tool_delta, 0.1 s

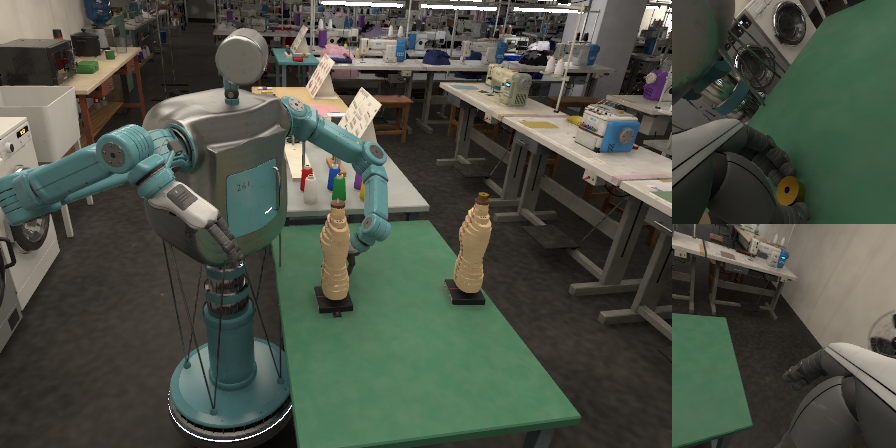R -202 444 751, 17 95 26, 83 0 -57, 96, tips 15 -11 123, 21 103 125, 4 104 125. L 48 852 1299, 0 100 0, 98 0 -19, 28, tips 16 -27 123, 24 -70 125, 6 -70 124. Base. Camera 866, 2 46 89, 100 -4 0

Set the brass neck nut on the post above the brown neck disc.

R500500500t500499500i500501500m500500500 L500500501500500500478t501481495i499510498m500509498 B500500500
